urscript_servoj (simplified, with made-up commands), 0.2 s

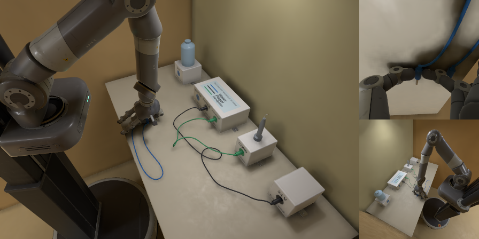R joints -5 52 21 132 -122 0 -55, 337 230 4, -13 27 -96, -96 -28 5, 13, tips 0 -20 157, 30 124 157, 0 16 160, -30 125 157. Torso joints 892. Base. Camera 441 -551 816, 5 69 -72, 99 -11 -3
servoj([-0.0814, 0.9080, 0.3738, 2.3064, -2.1298, -0.0079, -0.9639])
rq_move(234)
set_thumb([0.000, -0.020, 0.157])
set_index([0.030, 0.124, 0.157])
set_middle([0.000, 0.016, 0.160])
set_ring([-0.030, 0.125, 0.157])
set_torso([0.892])
set_base([0.000, 0.000, 0.0000])

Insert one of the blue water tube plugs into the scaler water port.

servoj([-0.0857, 0.9112, 0.3679, 2.3047, -2.1268, -0.0146, -0.9609])
rq_move(242)
set_thumb([0.000, -0.018, 0.157])
set_middle([0.000, 0.013, 0.160])
set_base([0.000, 0.000, 0.0001])
